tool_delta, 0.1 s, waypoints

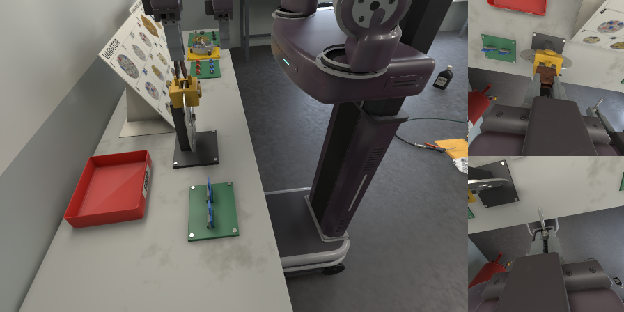R -37 242 743, 0 100 0, -10 0 100, 12. L -133 194 553, 0 100 0, -10 0 99, 24. Base. Camera 1303, -3 68 73, 100 4 0

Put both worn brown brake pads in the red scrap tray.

R500500500500500500488 L502484486500499501476 B501500500
